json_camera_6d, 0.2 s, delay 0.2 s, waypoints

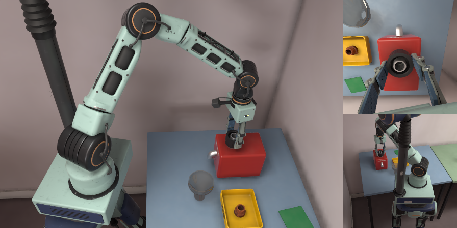R 226 82 1159, 0 72 70, -28 -67 69, 58. Base. Camera 1049, 0 -72 -70
{"arm": {"position": [0.226, 0.082, 1.159], "rotation": [-0.959, 0.199, -0.200, -0.282, -0.669, 0.688], "gripper": 0.058}, "base": [0.000, 0.000, 0.000]}

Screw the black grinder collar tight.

{"arm": {"position": [0.226, 0.082, 1.159], "rotation": [-0.956, 0.203, -0.211, -0.293, -0.675, 0.678], "gripper": 0.068}, "base": [0.001, 0.000, 0.000]}
